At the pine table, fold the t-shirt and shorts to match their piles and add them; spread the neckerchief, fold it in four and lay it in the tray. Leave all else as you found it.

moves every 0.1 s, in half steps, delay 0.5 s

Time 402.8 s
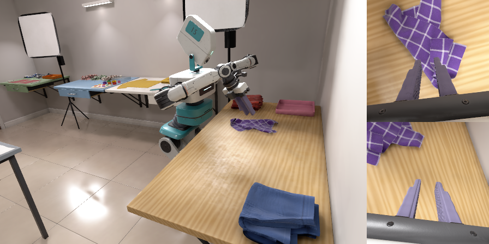C522 R576604520551586505550475417030e471571506 L584620582526594478435500424026e614559656

R494538552505506515500 L548512454501520502500
R498540555503506515500 L542516450500520500500
R499540557503504513500 L536520449500518498500
R501536558503504513500 L531524448502516500500
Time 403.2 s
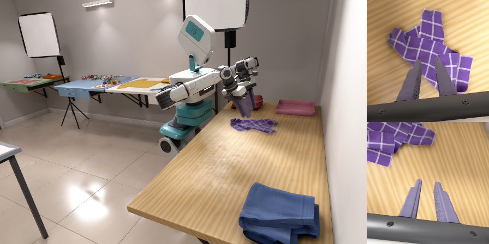C522 R573611528542591507550484415026e475571506 L599618574520595475423500437026e616564658

R503536558501504513500e549486509 L527528445502516500500
R503536556501504513500 L525530446500516500500
R502532552502504511500 L518526451500514500500
R504528546502504509500 L514524458500510500500
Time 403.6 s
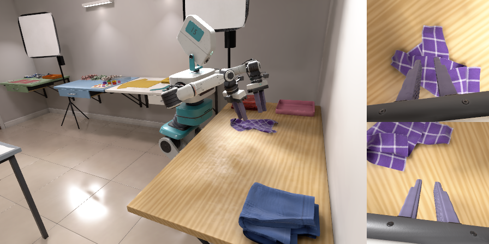C522 R571620540532594508547492412026e483570507 L610621564515596474414500449026e615569652

R504522534 L509520469499506498500
R503514523501502504500 L507514479499504498500
R501506513 L503506488500504500500
L501502496500502500500
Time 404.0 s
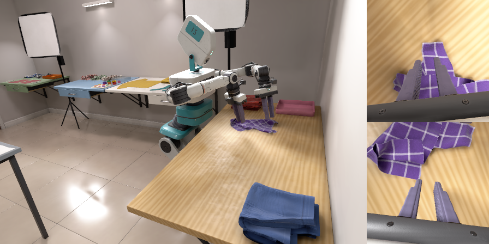C522 R572627553523597509545497411026e494568509 L616628552511596475408500460026e611573642

hold
hold
R500510500 L500508498
R501520502 L501518496
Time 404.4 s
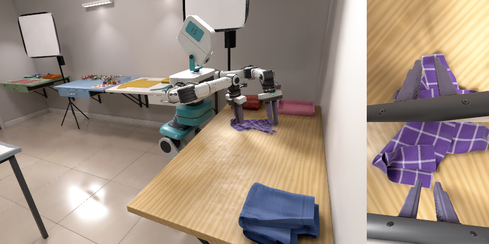C522 R573632559518598509543500410026e499568510 L618632546510596474406500465026e608575638

R504528501 L501530494
R504534501 L501536494
R503534503 L501534494
R503528503 L501528494
